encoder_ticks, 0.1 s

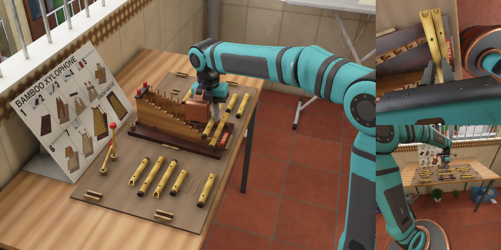R joints 45 6 102 -4 79 -122, 487 -447 883, -13 3 -99, -97 20 14, 17. Camera 432 609 1646, 10 -79 -60, -99 -13 0
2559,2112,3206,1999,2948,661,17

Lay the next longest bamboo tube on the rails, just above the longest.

2559,2110,3213,2000,2935,661,0
